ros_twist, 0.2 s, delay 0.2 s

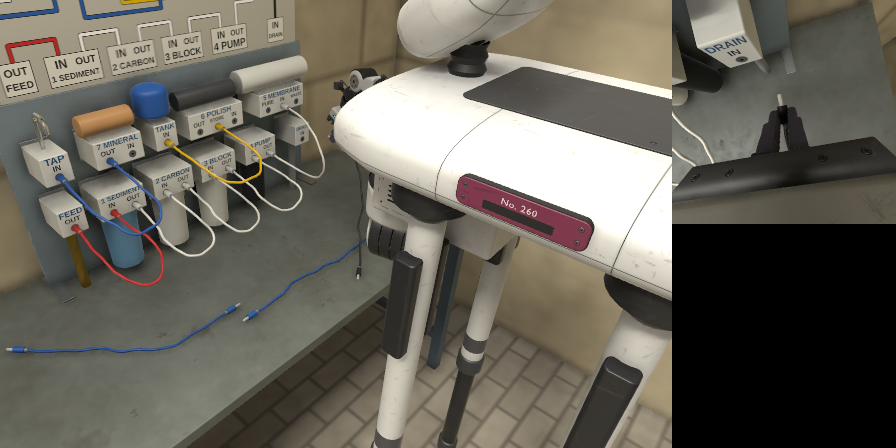R 796 -448 225, 44 -1 -90, -4 -100 -1, 12. Base. Camera -154 637 855, 54 -63 -55, -74 -67 3

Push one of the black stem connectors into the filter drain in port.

twist: {linear: {x: 0.024, y: 0.000, z: -0.006}, angular: {x: 0.01, y: 0.01, z: 0.01}}
gripper: {position: 0.001}
cmd_vel: {linear: {x: 0.000, y: 0.000}, angular: {z: 0.00}}
